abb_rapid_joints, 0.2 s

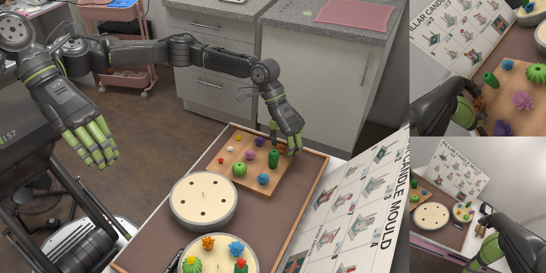R joints 122 20 -82 103 -93 98 -97, 427 -7 312, 0 0 -100, 100 0 0, 96, tips 15 -12 123, 21 106 124, 4 106 125, -13 107 122, -28 104 102. L joints 72 57 -66 61 89 -57 -18, 612 442 48, 0 -1 -100, -96 29 -1, 44, tips 15 -18 124, 24 -77 125, 6 -76 126, -10 -40 66, -22 -39 60. Torso joints 372. Camera 903 -239 738, -49 57 -66, 79 61 -6
T_ROB_R: MoveAbsJ [122.0,20.0,-81.6,103.3,-93.1,97.5,-97.3], vmax, fine, tool0;
T_ROB_R: g_MoveTo 96.0;
T_ROB_R: Set_thumb [14.9,-12.0,123.1];
T_ROB_R: Set_index [21.1,105.6,124.2];
T_ROB_R: Set_middle [3.9,106.3,125.3];
T_ROB_R: Set_ring [-12.5,106.7,121.6];
T_ROB_R: Set_little [-28.2,104.4,102.2];
T_ROB_L: MoveAbsJ [72.5,57.3,-66.1,61.3,88.8,-57.4,-18.3], vmax, fine, tool0;
T_ROB_L: g_MoveTo 43.7;
T_ROB_L: Set_thumb [15.3,-17.7,123.9];
T_ROB_L: Set_index [24.0,-76.7,125.3];
T_ROB_L: Set_middle [5.8,-76.1,125.5];
T_ROB_L: Set_ring [-10.0,-40.3,66.0];
T_ROB_L: Set_little [-21.6,-39.0,59.7];
Set_torso [372.5];

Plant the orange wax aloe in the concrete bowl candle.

T_ROB_L: g_MoveTo 33.7;
T_ROB_L: Set_thumb [15.3,-22.6,123.9];
T_ROB_L: Set_index [24.0,-71.8,125.3];
T_ROB_L: Set_middle [5.8,-70.6,124.7];
T_ROB_L: Set_ring [-10.1,-40.8,66.0];
T_ROB_L: Set_little [-21.3,-39.2,60.2];
